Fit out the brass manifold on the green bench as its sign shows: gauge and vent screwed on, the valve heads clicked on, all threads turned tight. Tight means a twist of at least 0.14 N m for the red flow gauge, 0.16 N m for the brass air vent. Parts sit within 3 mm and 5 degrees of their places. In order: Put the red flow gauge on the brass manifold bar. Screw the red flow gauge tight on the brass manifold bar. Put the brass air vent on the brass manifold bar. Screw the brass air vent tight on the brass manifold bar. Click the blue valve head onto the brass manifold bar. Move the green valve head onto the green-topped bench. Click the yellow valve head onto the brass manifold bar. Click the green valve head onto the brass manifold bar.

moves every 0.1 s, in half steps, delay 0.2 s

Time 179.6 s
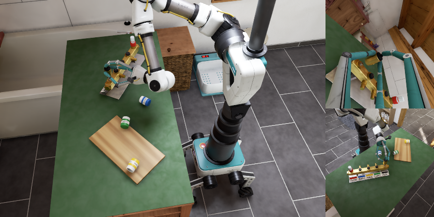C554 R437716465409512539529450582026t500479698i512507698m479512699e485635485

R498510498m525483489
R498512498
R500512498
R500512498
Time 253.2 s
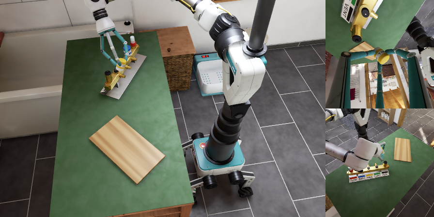C554 R452708465532576443587453486035t500478698i522513699m479512699e506661553

R479526611531528453500
R483540588528524457500
R490556561523516470500i471489490m530489489
R497560532514508482500e478520480
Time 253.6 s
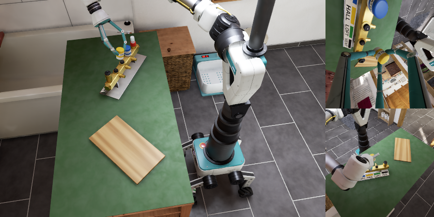C554 R449711488545573449565434463035t500478698i522513699m479512699e503662550

R501552512
R502534502504502498500
hold
hold
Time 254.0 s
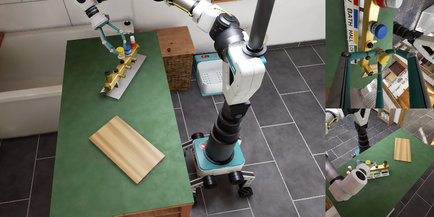C554 R447720497552571452552429452035t500478698i522513699m479512699e499665547

hold
hold
hold
hold
R504496498t500514496i470490489m529489489
